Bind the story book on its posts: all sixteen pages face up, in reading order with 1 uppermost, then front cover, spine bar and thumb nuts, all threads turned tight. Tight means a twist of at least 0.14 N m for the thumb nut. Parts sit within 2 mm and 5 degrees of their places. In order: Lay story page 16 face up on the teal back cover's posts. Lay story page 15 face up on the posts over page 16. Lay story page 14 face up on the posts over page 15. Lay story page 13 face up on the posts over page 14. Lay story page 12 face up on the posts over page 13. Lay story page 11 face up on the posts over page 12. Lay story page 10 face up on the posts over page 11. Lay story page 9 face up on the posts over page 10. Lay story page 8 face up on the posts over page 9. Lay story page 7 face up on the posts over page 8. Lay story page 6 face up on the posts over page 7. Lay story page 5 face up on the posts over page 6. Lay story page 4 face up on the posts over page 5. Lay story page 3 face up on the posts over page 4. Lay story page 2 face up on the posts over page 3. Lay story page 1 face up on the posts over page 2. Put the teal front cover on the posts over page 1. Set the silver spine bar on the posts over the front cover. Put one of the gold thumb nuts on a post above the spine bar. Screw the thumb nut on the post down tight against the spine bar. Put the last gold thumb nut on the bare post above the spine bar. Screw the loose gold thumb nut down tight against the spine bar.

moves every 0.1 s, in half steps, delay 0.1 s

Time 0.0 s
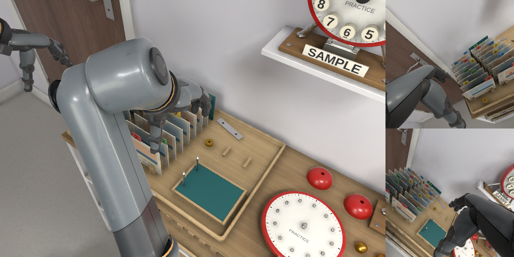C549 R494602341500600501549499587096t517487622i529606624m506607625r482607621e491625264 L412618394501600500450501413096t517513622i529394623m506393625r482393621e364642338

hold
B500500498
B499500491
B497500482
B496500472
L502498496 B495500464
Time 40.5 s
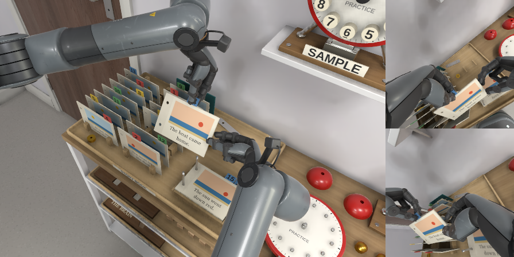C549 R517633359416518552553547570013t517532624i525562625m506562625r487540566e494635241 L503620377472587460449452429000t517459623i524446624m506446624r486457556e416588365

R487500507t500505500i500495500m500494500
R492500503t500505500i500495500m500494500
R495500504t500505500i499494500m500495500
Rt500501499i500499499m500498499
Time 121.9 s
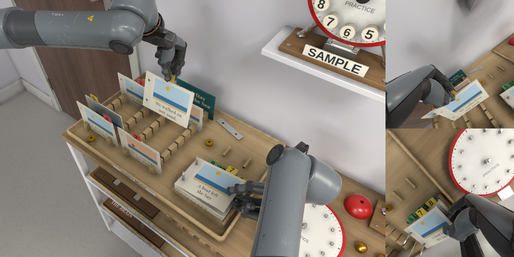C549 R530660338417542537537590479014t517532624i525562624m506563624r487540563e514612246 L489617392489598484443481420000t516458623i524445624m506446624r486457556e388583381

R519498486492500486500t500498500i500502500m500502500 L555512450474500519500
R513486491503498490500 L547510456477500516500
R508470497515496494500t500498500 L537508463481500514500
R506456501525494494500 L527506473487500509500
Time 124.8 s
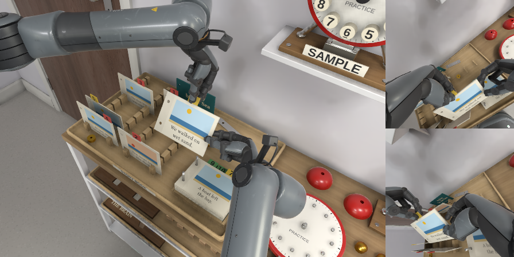C549 R515633360417516553553550569011t517534624i525561624m506561624r487540566e503626234 L504620378472587460449451429000t516458623i524445624m506446624r486457556e414579368

R491500504t500504500i500496500m500496500
R495498504t500504500i500496500m500496500
R497498502t500504500i500496500m500496500
Rt500501500i500499500m500496500
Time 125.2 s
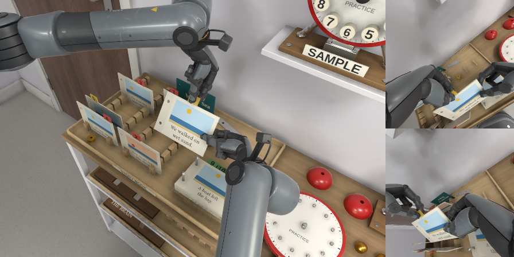C549 R513633361417516553553550569002t517538624i524557625m506557624r487540566e503627235 L504620378472587460449451429000t516458623i524445624m506446624r486457556e414579368

Rm500498500
Rt502513495i499494497m500496497r500500499
Rt503526489i499488495m500491494r500500497
Rt505533483i499483493m500487492
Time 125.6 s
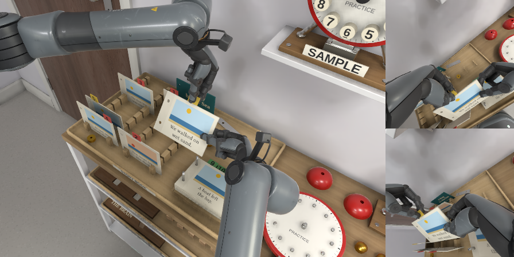C549 R513633361417516553553550569000t517539624i524556624m506554624r487540566e503627235 L504620378472587460449451429000t516458623i524445624m506446624r486457556e414579368

Rt505531484r500500497 Lt505477490i499513495m500512494
Rm500486493r500500497 L500498500t501492497i500505498m500504498
Rr500500497 Lt500501500i500499500m500499500
Rr500500497 L500498500t500501500i500499500m500499500
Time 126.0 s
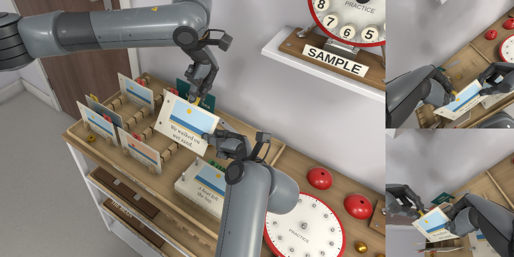C549 R513633361417516553553550569000t516541623i524555625m506554624r487540561e503627235 L504619378472587460449451429000t516460623i524445625m506445624r486457556e414579368

L501496502t500501500i500498500m500498500
Ri499483492r500501497 L504480509t500501500i500498500m500498500
L503466518502500499500t500506500i501494500m500494500r500501502
R504502495494500502500 L480472527506500495500t500506500m500495500r500501505
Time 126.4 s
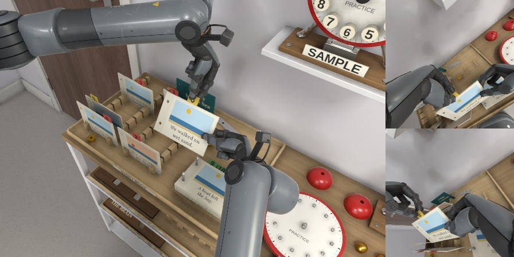C549 R513633361417516553553550569000t516541623i524555624m506554624r487541558e503627235 L504615380472588461449452429004t516462624i525441625m506442624r486457557e416577367

R509504489487502507500r500501499 L449490532511500492500i500497500m500497500r500503507e432506546
R511504485481502508500 L421510537515500489500r500502507
R513506481475502510500 L405522536516500488500r500501505
R515508477472502513500r500501499 L400528533518500487500r500500503
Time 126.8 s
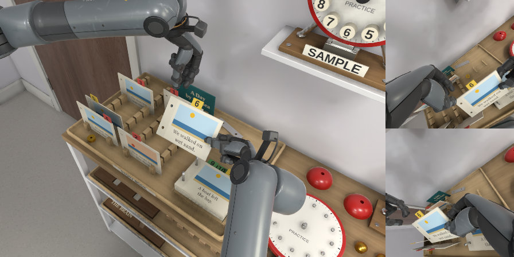C549 R515634358416518552551559562000t516541623i524555624m506554624r487542557e505625234 L492616386478593469446462425012t516467624i525438625m506439625r487460564e403579376

R520508473469502515500 L403528530518500487500
R523508471469502515500 L407528528516500488500r500500501
R523508471469502515500 L405528529516500488500e380508508
R520510473469502515500 L403528530517500490500e380500498
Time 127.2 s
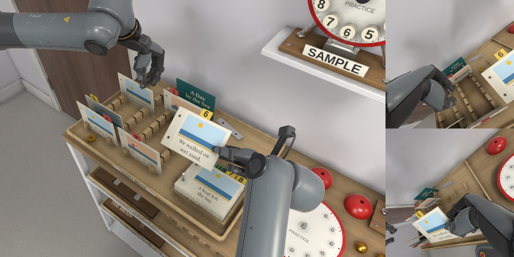C549 R520636352415520549544577546000t516541623i524555624m506554624r486543556e509620234 L471623394488598482444478420012t516467624i525438625m506439625r487460566e375585383

R520510473469502515500 L403528530517500490500e380494488
R520512473469502515500 L403530533518500487500e380484478
R522516472469502515500 L405530532518500487500
R522524472469502515500 L406528531516500488500
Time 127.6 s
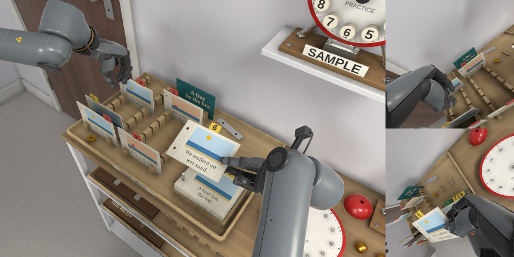C549 R524639346413520546535590525000t516541623i524555624m506554624r486543556e512615236 L450629402498600496443495418012t516467624i525438625m506439625r487460566e348584380

R518534474471502514500 L409530528516500491500
R516538478474502512500 L428538523514500492500
R514538482480502510500 L450546516510502493500
R511532487485502506500 L473544510
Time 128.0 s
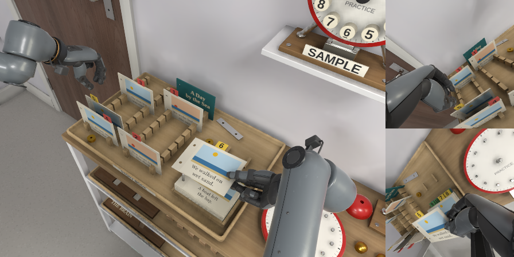C549 R528646341412521543525597505000t516541623i524555624m506554624r486543556e514612240 L433637407505600507442509419012t516467624i525438625m506439625r487460566e328576371

R507524490489500505500 L489534505502500499500
R504512495494500502500 L496520501
hold
R500498500500500500500
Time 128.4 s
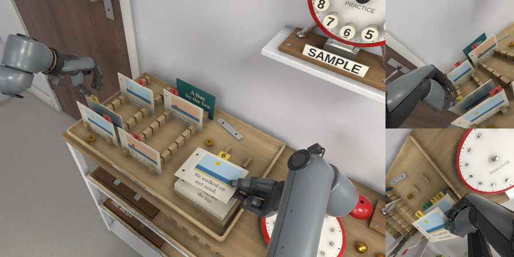C549 R529650339412521542522597498000t516541623i524555624m506554624r486543556e514612243 L430643408506599508442510419012t516467624i525438625m506439625r487460566e325577369

hold
hold
hold
hold
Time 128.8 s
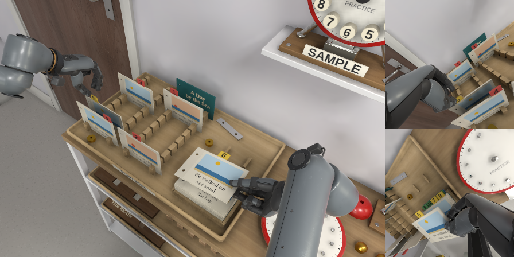C549 R529650339412521542522598498000t516541623i524555624m506554624r486543556e514612243 L430643408506599508442510419012t516467624i525438625m506439625r487460566e325577369

R498506501
R497512500501502502500
R497510500
hold
hold
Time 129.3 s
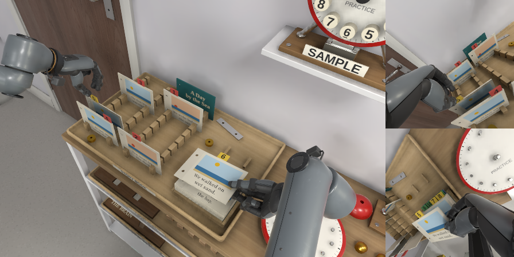C549 R529652339412520543521598498000t516541623i524555624m506554624r486543556e513613243 L430643408506599508442510419012t516467624i525438625m506439625r487460566e325577369

R500504500 L499512498
R500510500 L498524497
R500512500 L499530498
R499514498 L500528500t501497500i500503500m500503500
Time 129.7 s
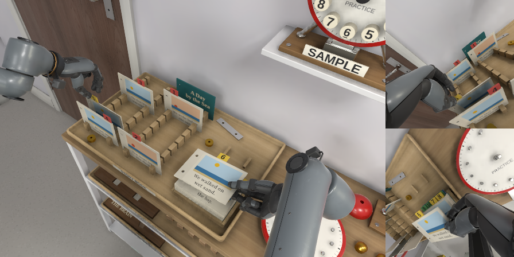C549 R529653340412520543521598498000t516541623i524555624m506554624r486543556e513613243 L430645408506599508442510419012t516467624i525438625m506439625r487460566e325579369

R499514498 L502520499t501495500i500505500m500505500
R500514500 L499512498m500505500
R500514500 Lt500495500i499505500m500505500
R500514500 Lt500496500i500505500m500505500
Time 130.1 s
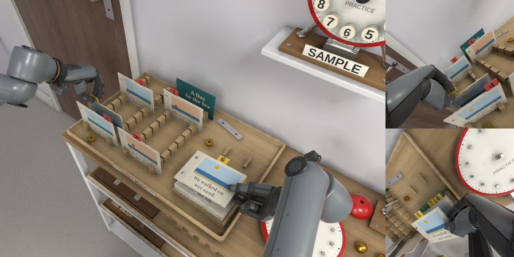C549 R529656339412520543521598498000t516541623i524555624m506554624r486543556e513614244 L430650408506599508442510419004t517463624i524442625m506443625r487460566e326582369

Rt506529485m500486492 Lt500496500i499505500m500505500
Lt501494497i500503498m500503498
Lt502481492i499508496m500507495r500500498
Lt504470485i499513493m500512492r500500497
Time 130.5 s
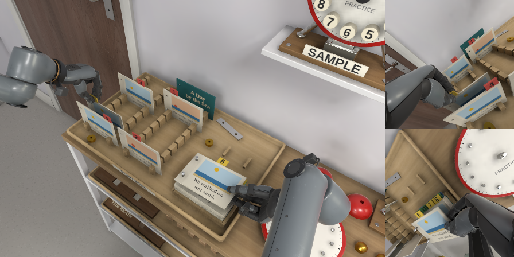C549 R529658339412520543521598498000t517541623i524555624m506554624r486543556e512614244 L430650408506599508442510419000t517462624i524446625m506446625r487460566e326582369

Rt504523490i499487494m500489494 L500496500t504469484i499515493m500514492
R497500500498500497500t501508497i500496498m500496498 L500480500r500500497
R497498500495500494500t500499500i500501500m500501500 L501458502t505471485r500500497
R497498500495500494500t500499500i500501500 L505438506495498504500i499515493
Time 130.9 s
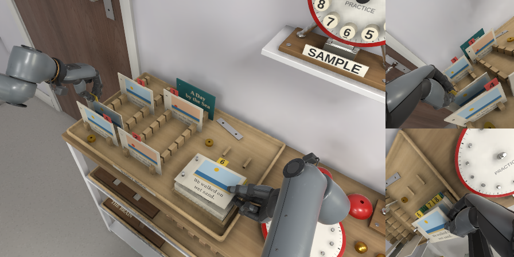C549 R529658339412521543522597497000t517541623i524555624m506554624r486543556e512614244 L430648408506599508442510419000t516459622i524446624m506446624r487460563e326581369

R496498501494500492500t500498500i500501500m500502500 L508422511490498507500m500515492r500500497
R496498501494500492500t500498500i500502500m500502500 L514412522482500513500
R496498501495500494500t500494500i500505500m500506500r500499502 L523408528476500518500
R499502498493500490500t500494500i501506500m500505500r500499505e499498496 L537412520471500518500m500514492r500499498e567496538
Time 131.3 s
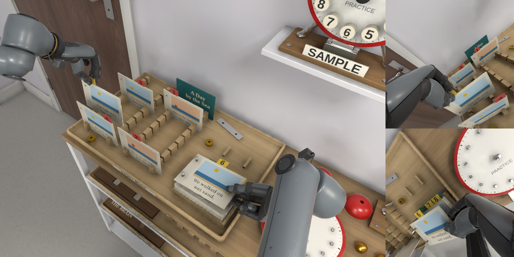C549 R528658339414529542528596493003t517538623i525558625m506557624r486543556e513614243 L432630412499600499443499418000t517459622i524446624m506447624r487460559e331573373

R505504496488500484500i500503500r500498506e508486497 L552426507471500518500e585504542
R510506493485500479500r500498506 L570456484479500515500
R515508489484500477500i500499500r500499505 L585486461485500511500r500499499
R518504487486500481500r500500504 L591502452489500508500
